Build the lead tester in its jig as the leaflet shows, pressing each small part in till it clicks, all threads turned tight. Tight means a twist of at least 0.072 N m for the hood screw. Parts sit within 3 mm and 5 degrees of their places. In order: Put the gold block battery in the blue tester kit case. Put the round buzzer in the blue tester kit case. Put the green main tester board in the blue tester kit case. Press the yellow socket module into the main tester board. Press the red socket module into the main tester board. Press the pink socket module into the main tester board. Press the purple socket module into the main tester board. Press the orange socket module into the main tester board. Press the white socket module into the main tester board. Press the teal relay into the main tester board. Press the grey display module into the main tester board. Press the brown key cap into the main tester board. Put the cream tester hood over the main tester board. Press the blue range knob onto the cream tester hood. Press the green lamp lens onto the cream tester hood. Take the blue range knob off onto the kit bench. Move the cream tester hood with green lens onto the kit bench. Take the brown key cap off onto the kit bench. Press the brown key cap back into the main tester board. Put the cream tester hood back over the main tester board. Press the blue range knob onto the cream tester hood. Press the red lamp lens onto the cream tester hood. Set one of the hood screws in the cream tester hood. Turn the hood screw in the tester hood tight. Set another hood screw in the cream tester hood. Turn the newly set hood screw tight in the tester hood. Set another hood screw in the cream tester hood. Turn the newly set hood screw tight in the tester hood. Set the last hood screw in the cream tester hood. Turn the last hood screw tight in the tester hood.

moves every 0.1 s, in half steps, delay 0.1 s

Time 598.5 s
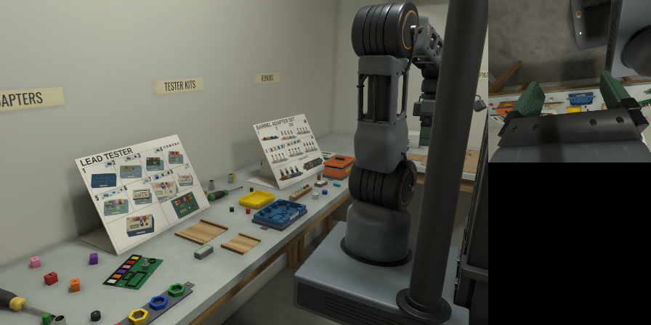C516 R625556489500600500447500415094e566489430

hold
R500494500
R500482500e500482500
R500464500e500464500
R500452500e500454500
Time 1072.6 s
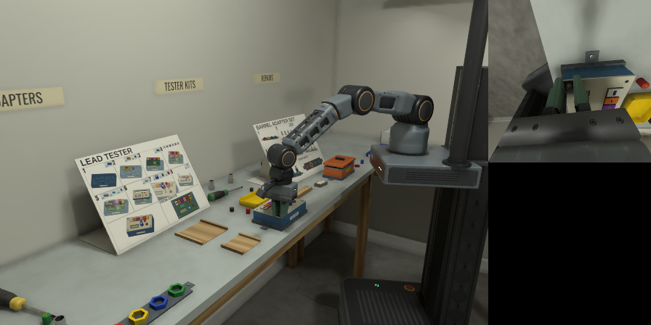C516 R529624523499600500417499555013e594534560

R502500500502390500500
R500500500502382500500
R500500500500380500500
R500500500500380498500
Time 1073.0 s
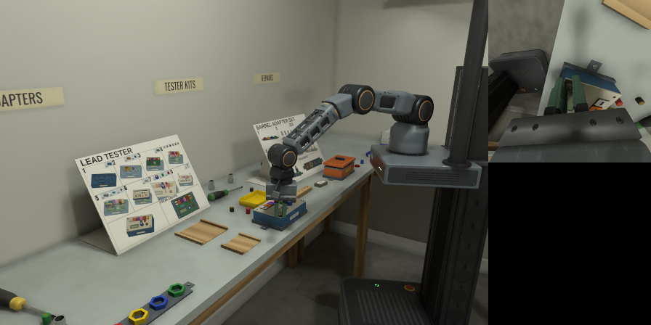C516 R529624522499600501401499486013e594534560

R500500500502382500500
R500502500502382500500
R500500500500380500500
R500500502500380498500
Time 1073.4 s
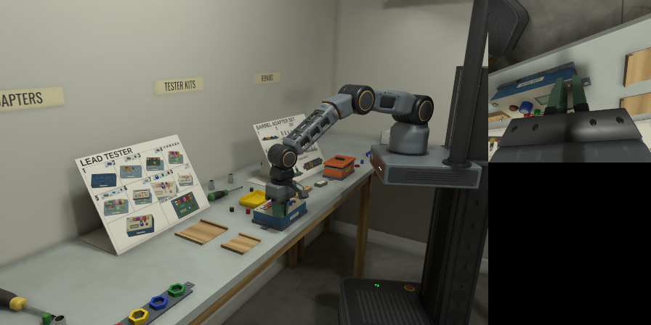C516 R529624522499600501448500415013e594534560

R500500502500380500500
R500500500502382500500
R500498500502382500500
R500500500502380500500
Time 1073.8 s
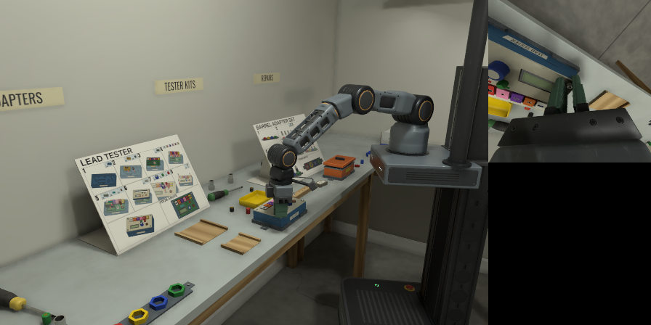C516 R529624522499600501542501409013e594535560

R500500500500380500500
R500500500500382498500
R500500500502382498500
R500500500502380500500
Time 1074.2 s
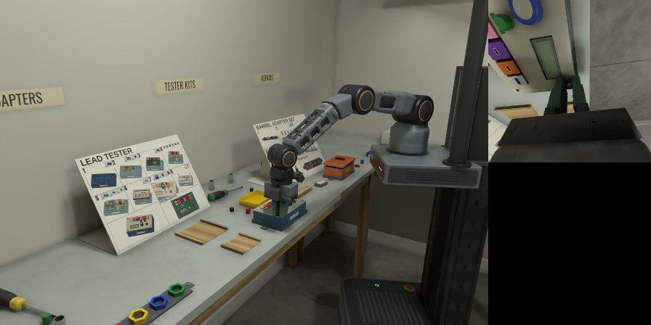C516 R529624522500600501597500474013e594535560

R500498500500380500500
R500498500500382500500
R500500500500382500500
R500500500500380500500
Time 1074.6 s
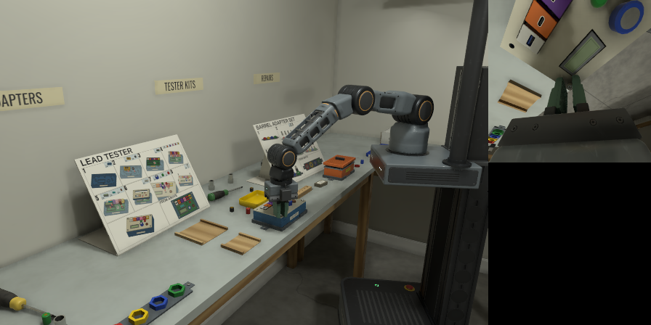C516 R529624522499600500587500549013e594535560

R500500500500380500500
R500500500500382500487
R500500500502382500500
R500500500502388500500
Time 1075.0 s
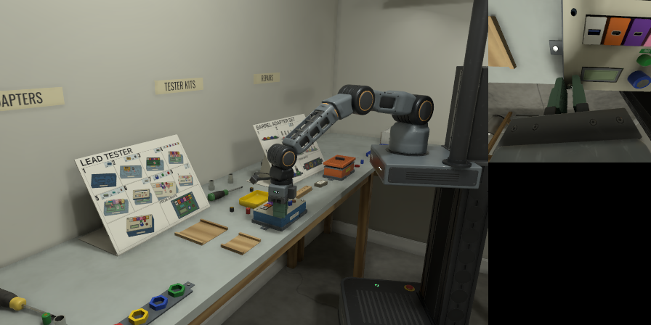C516 R529624522499600500508500600013e594535560

R500500500500428500500
hold
R500500502500496500500
hold
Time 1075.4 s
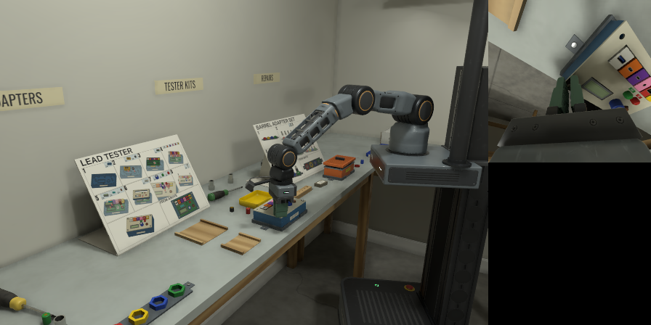C516 R529624522499600500476499597008e594535560

hold
hold
R500500500500550500500
R500500500500598500500
R500500500498616500500
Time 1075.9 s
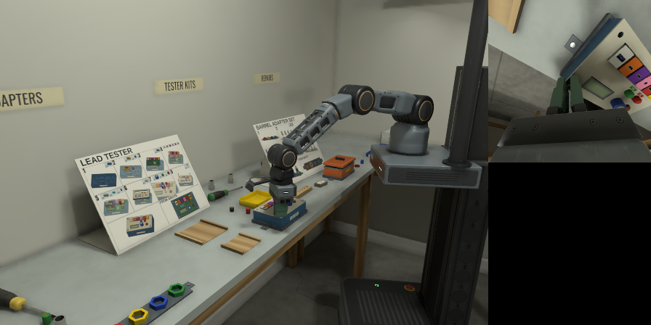C516 R529624522499600501511499599008e594535560

R500500500498618500500
R500500500500620500500
R500500500500620500500
R500500500500618500500
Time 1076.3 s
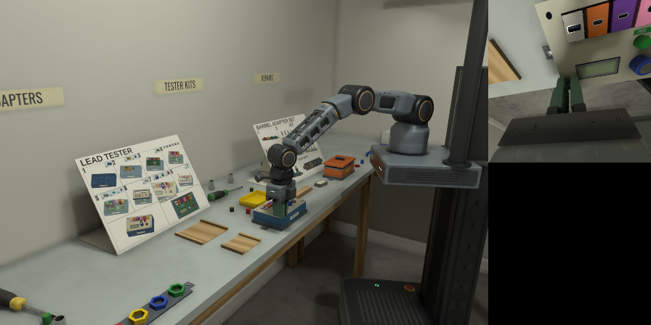C516 R529624523499600501576500564008e594535560

R500500498498618502500
R500500498498620502500
R498500498500620500500
R498500498500620500500
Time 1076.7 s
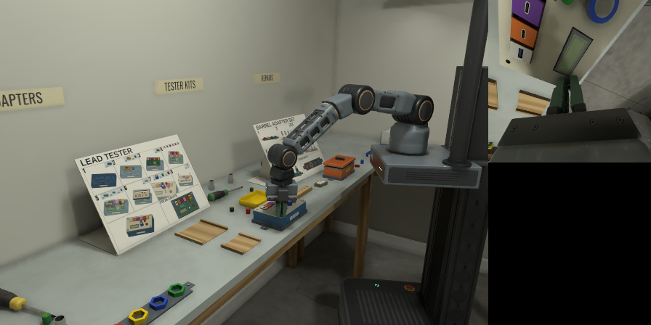C516 R529624523499600500598501482008e594535560

R498500498498618502500
R498500498498618502500
R496500500498620502500
R496498500498620502500
